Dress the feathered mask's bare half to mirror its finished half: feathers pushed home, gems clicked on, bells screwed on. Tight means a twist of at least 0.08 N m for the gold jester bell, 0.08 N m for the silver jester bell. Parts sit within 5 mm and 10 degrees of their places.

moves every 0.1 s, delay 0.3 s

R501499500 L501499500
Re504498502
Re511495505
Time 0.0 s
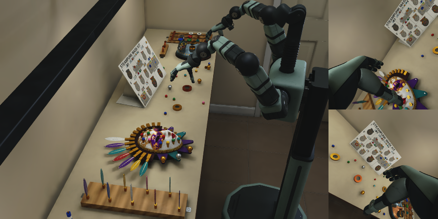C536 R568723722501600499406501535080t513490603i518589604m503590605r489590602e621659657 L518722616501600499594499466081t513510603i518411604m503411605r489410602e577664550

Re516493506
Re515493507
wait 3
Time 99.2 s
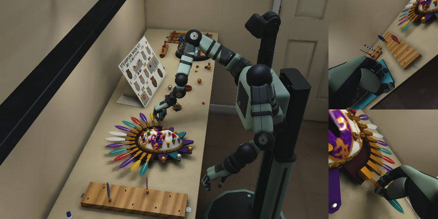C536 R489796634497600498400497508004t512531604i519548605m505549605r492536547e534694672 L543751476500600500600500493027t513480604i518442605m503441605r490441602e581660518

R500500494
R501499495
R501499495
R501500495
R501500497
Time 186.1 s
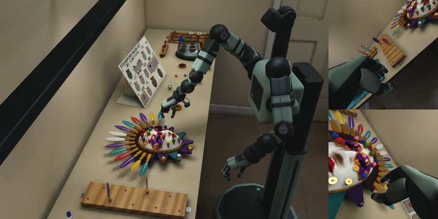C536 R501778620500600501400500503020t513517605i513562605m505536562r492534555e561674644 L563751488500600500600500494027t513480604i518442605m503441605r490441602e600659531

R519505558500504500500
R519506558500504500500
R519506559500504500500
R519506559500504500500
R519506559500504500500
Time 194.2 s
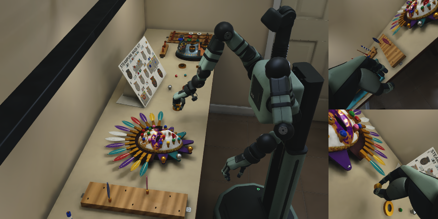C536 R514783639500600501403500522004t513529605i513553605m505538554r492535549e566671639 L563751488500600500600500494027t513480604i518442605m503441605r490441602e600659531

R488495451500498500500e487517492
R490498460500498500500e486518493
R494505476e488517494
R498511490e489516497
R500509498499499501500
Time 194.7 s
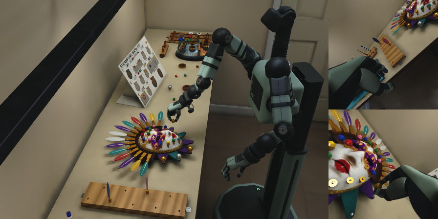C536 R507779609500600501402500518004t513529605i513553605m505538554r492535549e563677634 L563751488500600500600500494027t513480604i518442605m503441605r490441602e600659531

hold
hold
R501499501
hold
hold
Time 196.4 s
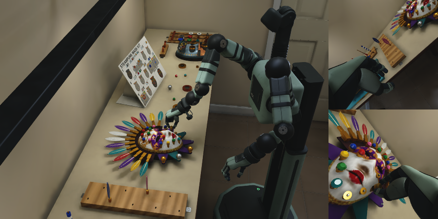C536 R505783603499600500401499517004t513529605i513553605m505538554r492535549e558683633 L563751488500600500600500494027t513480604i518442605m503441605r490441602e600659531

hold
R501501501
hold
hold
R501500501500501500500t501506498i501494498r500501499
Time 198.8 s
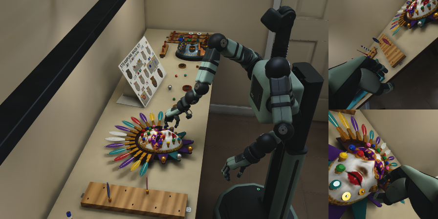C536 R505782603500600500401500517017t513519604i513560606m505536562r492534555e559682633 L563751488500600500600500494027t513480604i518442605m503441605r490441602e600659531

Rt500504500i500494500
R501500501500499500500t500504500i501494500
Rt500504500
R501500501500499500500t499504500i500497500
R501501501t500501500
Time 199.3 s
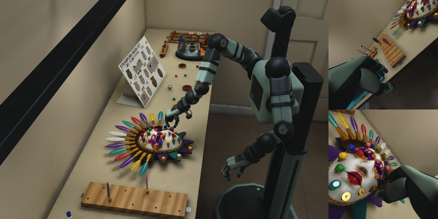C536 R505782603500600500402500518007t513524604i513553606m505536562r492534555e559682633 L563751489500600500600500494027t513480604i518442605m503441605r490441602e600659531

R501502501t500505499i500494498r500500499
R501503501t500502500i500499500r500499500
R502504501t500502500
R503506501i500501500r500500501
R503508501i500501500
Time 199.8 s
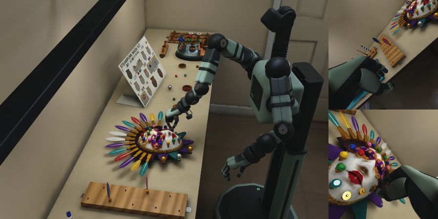C536 R505783603500600500401500516000t513529604i513547606m505536562r492534555e558682633 L563751489500600500600500494027t513480604i518442605m503441605r490441602e600659531

R503509501t500501500
R503511501
R504513501
R500500501500500500500
R500500501500500499500i500499499
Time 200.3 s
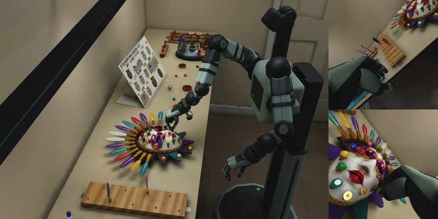C536 R505784603499600500401499517000t513531604i513548606m505536562r492534556e558683633 L563751489500600500600500494027t513480604i518442605m503441605r490441602e600659531

Ri500498499
Rt501502500
Rt501503500
Rt501503500
R502501501t501502500i500499500
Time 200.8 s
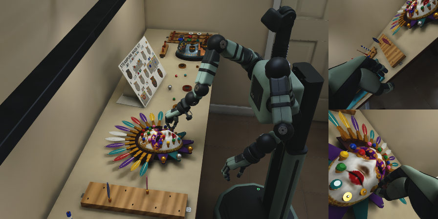C536 R504784603499600500401499517000t512529605i513548605m505537562r492534556e558683633 L563751488500600500600500494027t513480604i518442605m503441605r490441602e600659531

R502498502t501498499i500504500
R502494502500500499500t501493499i499508499
R501488504t500487499i499513499
R501482507500499500500t500488500i499511500
R503486521500498500500
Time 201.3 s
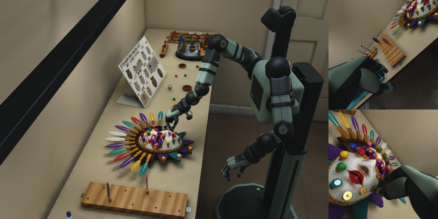C536 R505783603500600500401500517001t513530605i513550605m505537562r492534556e558683633 L563751488500600500600500494027t513480604i518442605m503441605r490441602e600659531

R504497537500497500500
R503506551500496500500t500499500i500500501
R503510558500496500500
R504511561500496500500i500499500
R505511561500496500500
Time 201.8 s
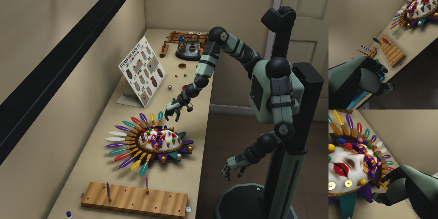C536 R505778614500600500401500513019t513517604i512562605m505537562r492534556e560677641 L563751488500600500600500494027t513480604i518442605m503441605r490441602e600659531

R505511562500495500500
R505511562500495500500
R505511562500496500500
R505511562500496500500e513513558
R505511562501495500500e518515557
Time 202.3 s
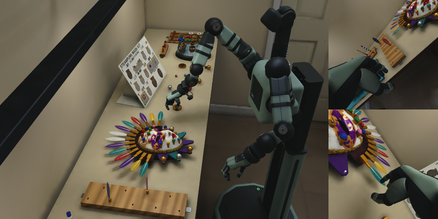C536 R506785646500600500400500505019t513517604i512561605m505536562r492534556e558676667 L563751488500600500600500494027t513480604i518442605m503441605r490441602e600659531

R505511562501495500500
R505511560500495500500
R505511559500495500500
R504511554501496500500
R503511545501496500500
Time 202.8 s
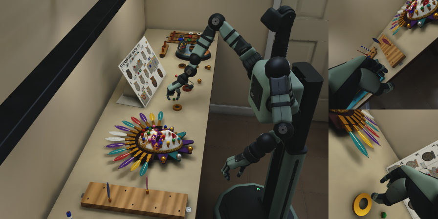C536 R508791678501600500400501497019t513517604i512561605m505536562r492534556e566683697 L563751489500600500600500494027t513480604i518442605m503441605r490441602e600659531

R503513530
R502515515
R501511505
R501504500
hold
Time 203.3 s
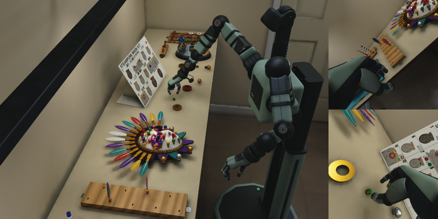C536 R509798701501600500400501491019t513517604i512561605m505536562r492534556e573691711 L563751489500600499600500494027t513480604i518442605m503441605r490441602e600659531

hold
hold
hold
hold
R501499499
hold
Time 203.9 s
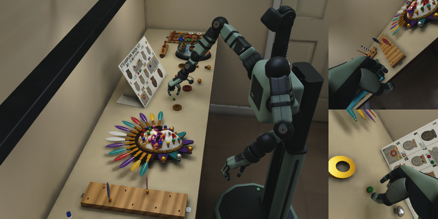C536 R509800702501600500400501491019t513517604i512561605m505536562r492534556e572693712 L563751489500600499600500494027t513480604i518442605m503441605r490441602e600659531

R501499499
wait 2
R502508499t500502500i500498500
R502516499500500501500t500505500i500495500
R502519499
R501515499t500504500i500495500
R502508500t499504500i500495500
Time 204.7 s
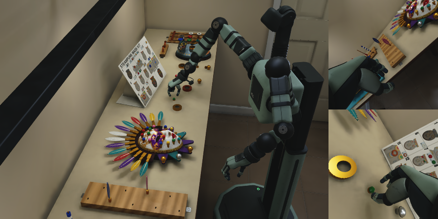C536 R509802701501600500400501491018t513518604i513561605m505536562r492534556e572694712 L563751489500600500600500494027t513480604i518442605m503441605r490441602e600659531

Ri500495500
Rt500504500i501495500
R501499499t500504500i501495500
Rt500504500i500495500
Rt500502499i500497499r500500499
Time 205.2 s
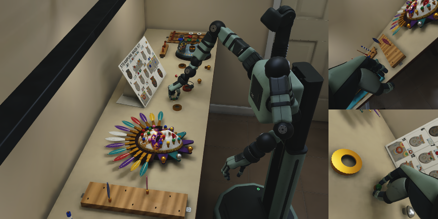C536 R509808701500600500400500491008t512524604i513553605m505536562r492534556e569699713 L563751489500600499600500494027t513480604i518442605m503441605r490441602e600659531

Rt501506498i501493497m500500498r500500498
Rt501507498m500500497r500500497
R501498500t501508498i501493498
R501495500m500500497r500500498
R501488497m500500497r500500498
R501482493r500500498
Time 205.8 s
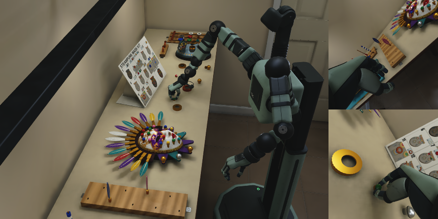C536 R509808701500600500400500491005t513525604i513550605m505537561r492534554e569699713 L563751489500600499600500494027t513480604i518442605m503441605r490441602e600659531

R501480480e503485494
R501482465m500500497r500500498
R500485452
R499486445
R500486442m500501499r500501498
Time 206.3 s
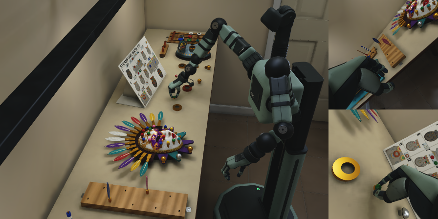C536 R509801697500600500400500491005t513526604i513550605m505537557r492534551e571694711 L563751489500600499600500494027t513480604i518442605m503441605r490441602e600659531

R500486442
R501486443
R501486443
R501486442499499500500
R500486442
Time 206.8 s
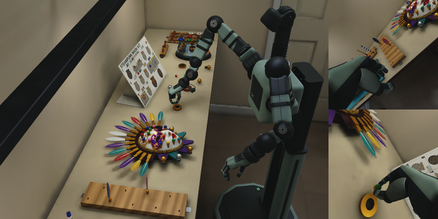C536 R509794669500600501400500491005t513526604i513550605m506537554r492535549e563685696 L563751489500600499600500494027t513480604i518442605m503441605r490441602e600659531

R500486443
R500486443
R500486443
R500486443
R501486444
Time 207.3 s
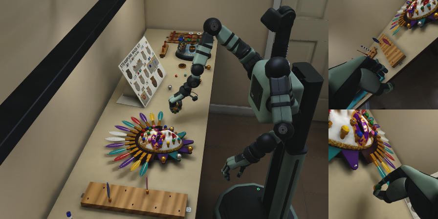C536 R510787639500600500401500490006t513526604i513550605m506538554r492535548e557678670 L563751489500600500600500494027t513480604i518442605m503441605r490441602e600659531

R501487447e504502462
R500489453e503505468
R500494462
R501503477
R501510490
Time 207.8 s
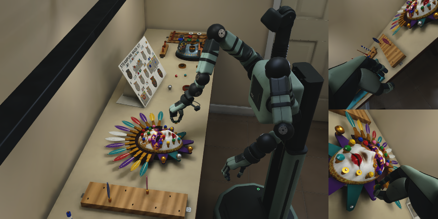C536 R510780608500600500400500490006t513526604i513550605m506538554r492535548e559676645 L563751488500600500600500494027t513480604i518442605m503441605r490441602e600659531

R501508498
hold
R501500502
hold
hold
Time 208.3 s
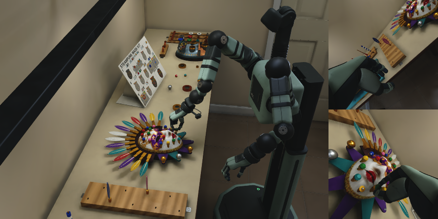C536 R510781596500600500400500490006t513526604i513550605m506538554r492535548e559680636 L563751488500600500600500494027t513480604i518442605m503441605r490441602e600659531

hold
R501500502
R501500503
hold
hold
hold
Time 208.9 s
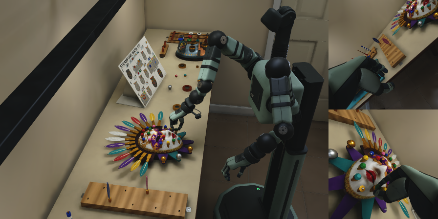C536 R510782596500600500400500490006t513526604i513550605m506538554r492535548e559680637 L563751488500600500600500494027t513480604i518442605m503441605r490441602e600659531

R500499501
R499501501
R499503502
R499503502500500501500
R500503502
R501504501
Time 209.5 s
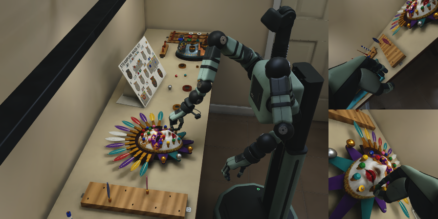C536 R510782597500600500400500490006t513526604i513550605m506538554r492535548e558680637 L563751488500600500600500494027t513480604i518442605m503441605r490441602e600659531

R501504501
R501504501
R501503501
hold
hold
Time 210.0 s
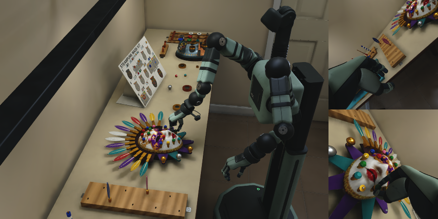C536 R509784597499600500400499490006t513526604i513550605m506538554r492535548e558682636 L563751488500600500600500494027t513480604i518442605m503441605r490441602e600659531

R501499501499501500500t500506499i501495499r500501500
R501500501499502500500t500502500i500498500r500501500
R501500501500502500500t500499500i500500499r500499500
Ri500501500r500499500
Rt500499500
R501499501t500499500i500501500
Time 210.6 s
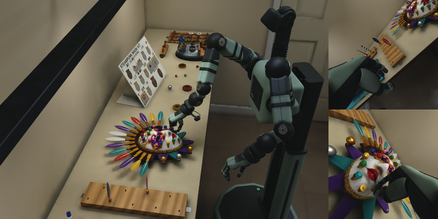C536 R509785597499600500400499492006t512525604i513551606m506538554r492536548e557682636 L563751489500600500600500494027t513480604i518442605m503441605r490441602e600659531

R502496500t500497500i499504500
R502492500t500493500i499509500m500500502r500500502
R502490501500499500500t500494500m500501503r500499504
R501491501500498499500t500497500i500505500m500499505r500499505
R501495501m500500503r500499505
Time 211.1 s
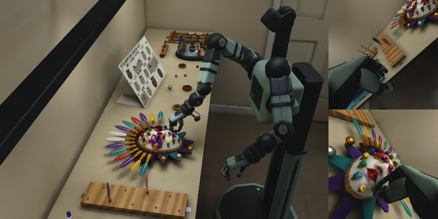C536 R510785597499600500400499492009t512523605i513552605m506538554r492535548e558682635 L563751489500600500600500494027t513480604i518442605m503441605r490441602e600659531

hold
Rm500500502r500500502
hold
Rt500502500i500498500m500499504
Rt500505500i500494500
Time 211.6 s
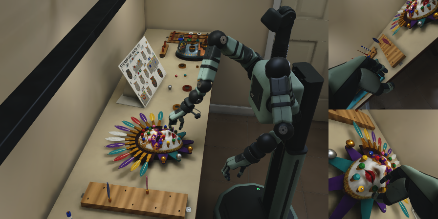C536 R510781597500600500400500491018t512518604i513560605m506538559r492533554e559680637 L563751489500600500600500494027t513480604i518442605m503441605r490441602e600659531

R501499502499501501500
Rt500505500i500494500
R501500501500500500500t500504500i500494500
R501500501500499500500t501504500i501494500
R501500501t500504500
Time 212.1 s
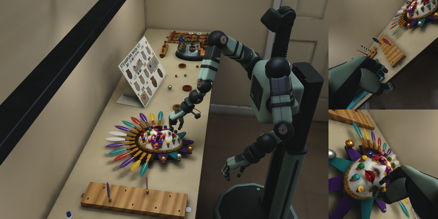C536 R510781597499600499400499491010t512523604i513555606m506536563r492533555e559680637 L563751488500600500600500494027t513480604i518442605m503441605r490441602e600659531

R501500501500499500500t500505500i500497500
Rt500505500
R501501502t501504499i501494498m500500499
R501503502t500502500i500499500
R501504501
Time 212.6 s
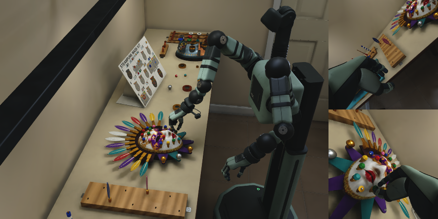C536 R510782597500600500401500490001t513529605i513549606m506537563r492533555e558680637 L563751489500600500600500494027t513480604i518442605m503441605r490441602e600659531

R502505501
R503507501i500502500m500500501
R503509501
R503510501
R503512502
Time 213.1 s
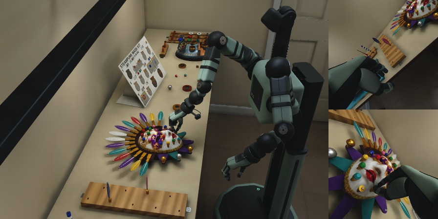C536 R510783597499600499400499490000t513531604i513547606m506537562r492533555e558681637 L563751489500600500600500494027t513480604i518442605m503441605r490441602e600659531

R504513501i500499500
R500500501500500500500t501500500
R500499501500500499500i500498500
hold
Ri500498500
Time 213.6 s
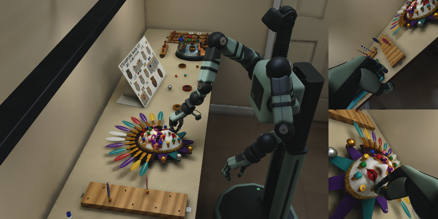C536 R510783597498600499400498490000t512531604i513550606m506537563r492533555e557682636 L563751489500600500600500494027t513480604i518442605m503441605r490441602e600659531

R502501501
Rt501502500
R502501501t501501500i500500499
R502497501500499499500t501497500i499504499
R502493501t501492500i499509499
